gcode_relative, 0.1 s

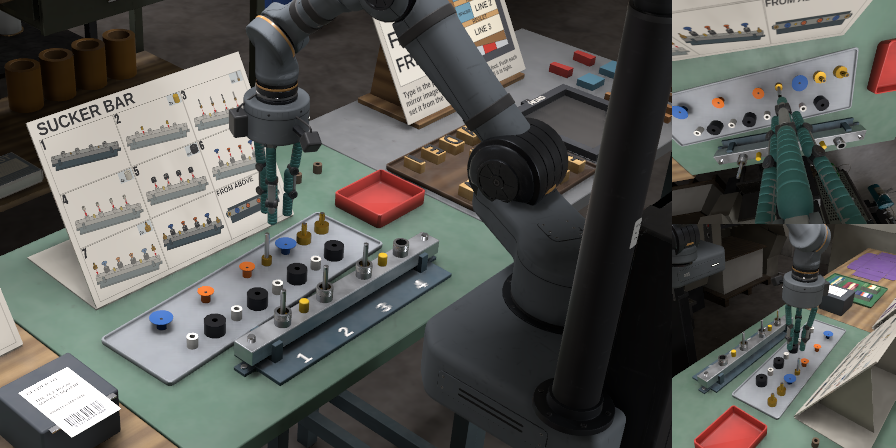R 597 -28 114, -1 0 -100, 54 -84 -1, 25. Camera -468 1064 1046, 55 -64 -53, -74 -67 5

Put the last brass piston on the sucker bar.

G91 G1 X1.9 Y0.4 Z-7.7
